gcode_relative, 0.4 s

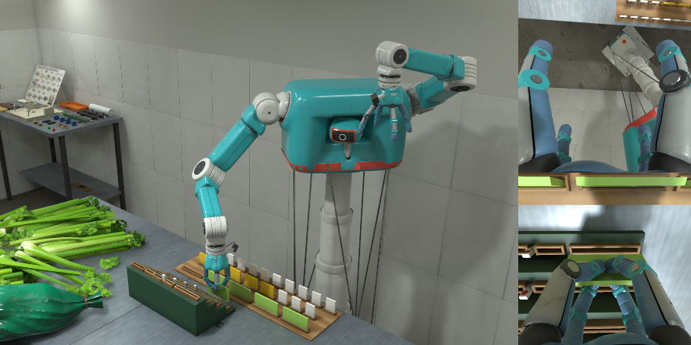R 325 -488 75, 2 1 -100, 100 -6 2, 4, tips 0 -8 122, 9 0 122, 0 10 123, -10 0 123. L 419 -2 621, 0 0 -100, 0 -100 0, 126, tips 0 73 123, 73 0 123, 0 -73 123, -73 0 123. Base. Camera 1857 -574 1063, -92 13 -36, 14 99 1

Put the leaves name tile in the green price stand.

T1 G91 G1 X-0.3 Y-0.7 Z-6.4 A-0.1 B-0.4 C0.0 S0.0
